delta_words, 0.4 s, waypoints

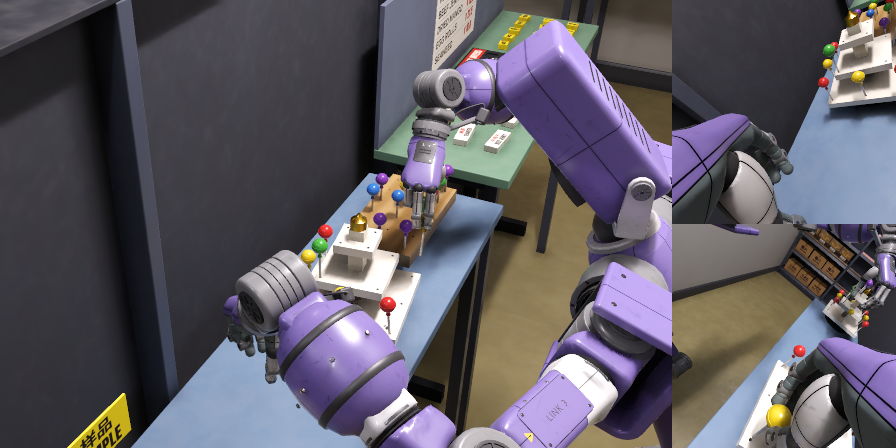R 168 802 1229, 0 100 0, -30 0 -95, 19, tips 15 30 124, 24 64 126, 7 63 125, -10 42 56. L -84 764 824, 0 100 0, 40 0 -91, 42, tips 15 -18 124, 24 -75 126, 6 -75 126, -10 -41 66. Camera 980, 1 55 83, 100 -2 0

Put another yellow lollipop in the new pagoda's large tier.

R left 8 down 27 near 77 ccw 11 close 15t501510497i499495499m500496498r500500500 L right 0 open 1t500500500i500500500m500500500r500500500
